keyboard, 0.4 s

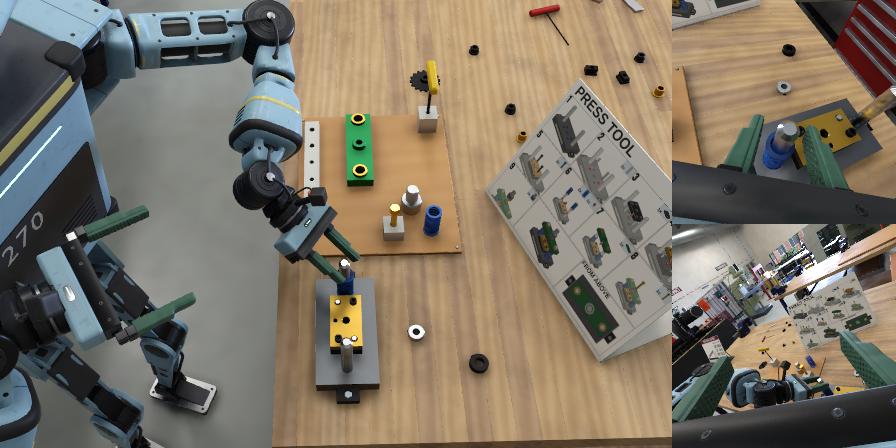R -222 648 411, 83 9 56, 50 33 -80, 110. L -10 992 606, 69 59 -41, -52 0 -86, 42. Base. Camera 1102, -2 82 57, 100 3 0

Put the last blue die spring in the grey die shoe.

L> d42 r42 w35 i2 e1 j4 z3
